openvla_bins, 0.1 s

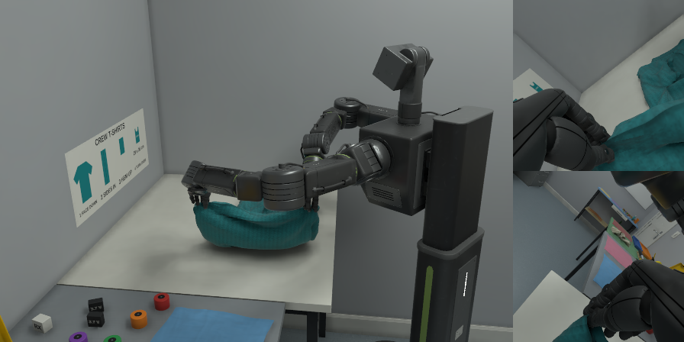R 166 107 1444, -2 99 15, -24 14 -96, 0, tips 11 38 105, 19 43 106, 1 43 106, -11 38 102, -23 40 92. L -153 97 1497, 0 80 60, 10 60 -79, 0, tips 12 -31 105, 18 -44 106, 4 -43 107, -11 -39 103, -24 -40 92. Base. Camera 775, -3 -94 -34

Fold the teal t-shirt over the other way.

128 127 130 128 129 128 0 128 128 128 128 128 128 128 128 128 128 128 128 128 128 128 128 127 131 128 129 129 0 128 128 128 128 128 128 128 128 128 128 128 128 128 128 128 128 128 129
